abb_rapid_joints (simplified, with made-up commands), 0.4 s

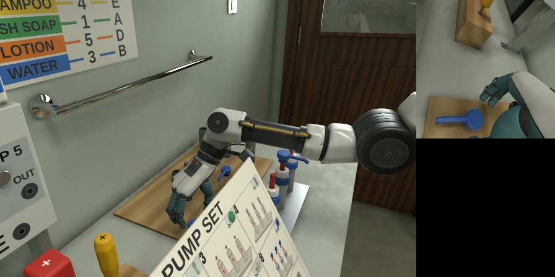R joints 37 4 61 32 -73 -53, 599 -187 54, 0 0 -100, 67 74 0, 53, tips 15 13 124, 24 81 126, 6 81 125, -10 40 66, -21 39 60. Torso joints 374. Base. Camera 423 332 515, 23 -87 -43, -97 -24 -3
MoveAbsJ [37.1,4.3,60.6,32.4,-72.9,-52.5], v10, fine, tool0;
g_MoveTo 53.2;
Set_thumb [15.1,12.9,124.5];
Set_index [24.3,81.1,125.9];
Set_middle [6.3,81.0,125.3];
Set_ring [-9.7,40.1,65.7];
Set_little [-21.0,38.9,59.8];
Set_torso [374.0];
Set_base [0.0,0.0,0.0];

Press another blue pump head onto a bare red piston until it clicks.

MoveAbsJ [36.9,3.8,58.5,31.7,-70.7,-53.7], v40, fine, tool0;
g_MoveTo 40.9;
Set_thumb [15.2,19.2,124.5];
Set_index [23.9,73.0,125.9];
Set_middle [6.3,73.9,125.3];
Set_ring [-9.7,40.2,65.7];
Set_little [-20.8,38.8,59.9];
